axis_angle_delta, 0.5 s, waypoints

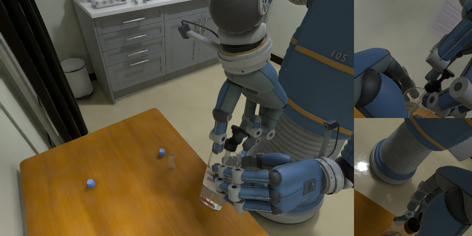R 726 65 279, 35 18 -92, -94 6 -34, 66, tips 27 29 198, 42 120 200, 11 121 199, -19 65 106. L 751 85 210, 48 -81 -34, -86 -34 -39, 39, tips 27 -40 198, 37 -106 199, 7 -105 199, -22 -102 194. Camera 1026 271 679, -40 -61 -69, -84 55 0

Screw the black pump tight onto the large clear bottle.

right position: 0.2 -0.1 -0.3; gripper: 4.9; thumb: 0.0 0.9 0.0; index: 0.0 -0.9 0.0; middle: 0.0 -1.0 0.0; ring: 0.0 0.0 0.0
left position: 0.0 0.0 0.0; rotation: 0.80 -0.59 0.05 0.1; gripper: 2.4; thumb: 0.0 -2.4 -0.6; index: 0.0 1.4 -0.4; middle: 0.0 0.6 -0.2; ring: 0.0 0.4 -0.1
